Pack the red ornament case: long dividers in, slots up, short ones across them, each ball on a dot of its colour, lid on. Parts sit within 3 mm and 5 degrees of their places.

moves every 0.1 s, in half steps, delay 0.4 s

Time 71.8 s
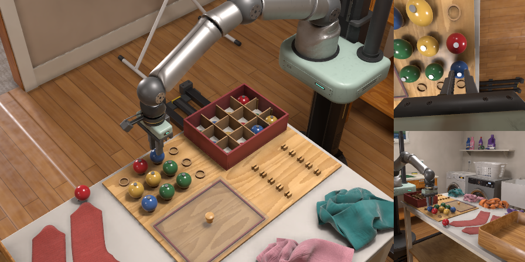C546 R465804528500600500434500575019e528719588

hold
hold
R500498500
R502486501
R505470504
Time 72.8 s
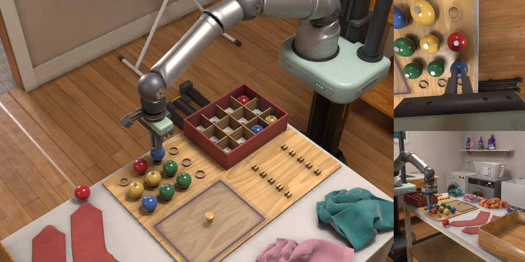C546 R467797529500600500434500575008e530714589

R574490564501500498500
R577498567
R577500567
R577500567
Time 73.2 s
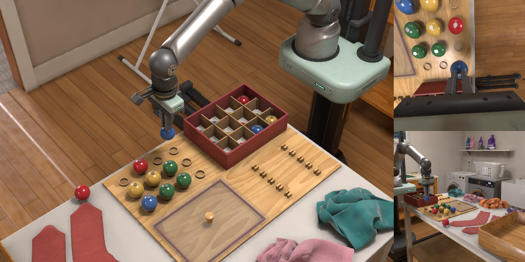C546 R477785538499600500434500575008e538695598

R575500566
R571502561
R562510554
R541518536
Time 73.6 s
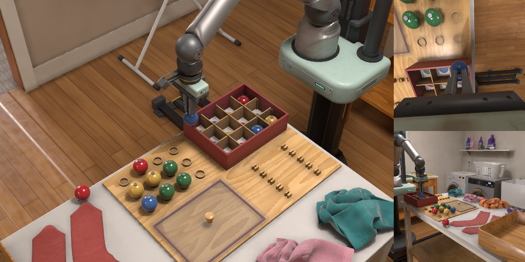C546 R495785553500600500434500575008e550680608

R520520517
R506514506
hold
hold
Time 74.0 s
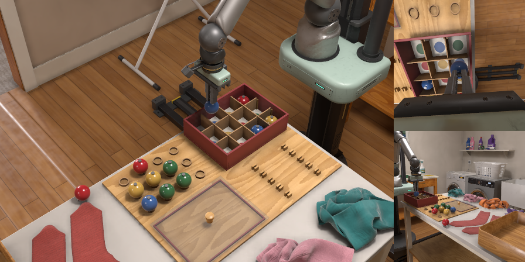C546 R508787565500600500434500575008e558673615

hold
R500514500
R500530500
R500548500
R500558500
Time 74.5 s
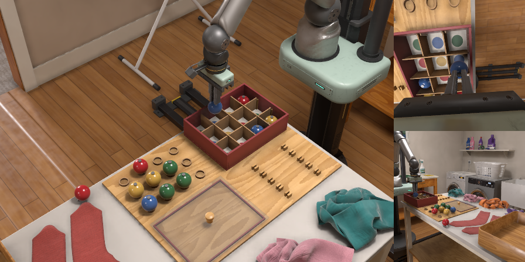C546 R509789566500600500434500575008e558673615

R500552500
R500536500
R500516500
hold
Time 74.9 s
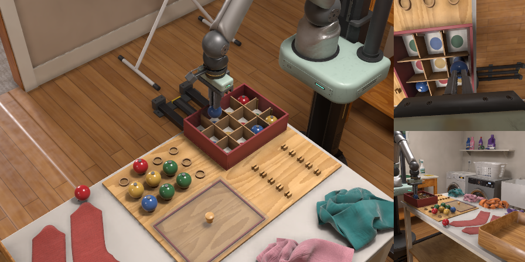C546 R509797566500600500434500575008e554676611

hold
R500500500500500500510
R500500500500500500505
hold
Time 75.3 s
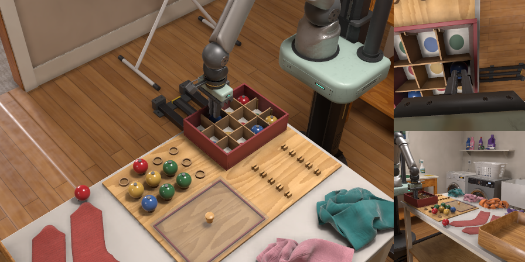C546 R509804566500600500434500575008e552678609

hold
R500498500
R500484500
R497470495
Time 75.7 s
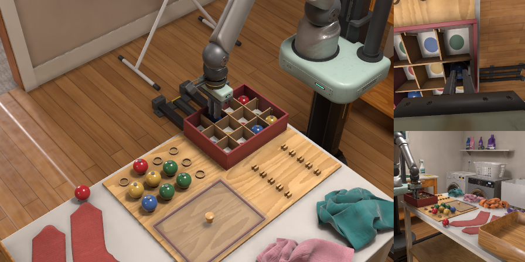C546 R509804566500600500434500575013e552678609

R483462474500498500500
R464462448
R450478427500496500500e469530473
R444496414500496500500
R439506411500496500500
